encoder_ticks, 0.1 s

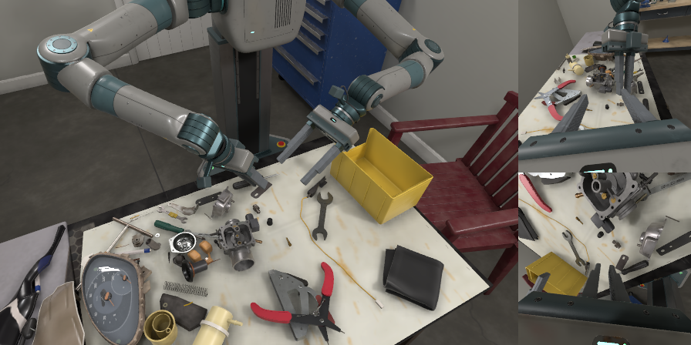R joints 90 62 -103 104 113 -56 89, 573 -265 111, 2 53 -85, -84 -45 -31, 20. L joints 68 18 -75 97 -104 41 -6, 620 -189 173, 16 -84 -52, -98 -19 1, 80. Torso joints 651. Camera 1120 -538 815, -60 30 -74, 44 90 1
3068,2748,880,3234,3336,1408,3065,20,2820,2255,1191,3157,860,2518,1976,80,651

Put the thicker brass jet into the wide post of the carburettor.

3106,2656,871,3158,3278,1334,2962,20,2821,2255,1191,3158,860,2519,1976,80,651
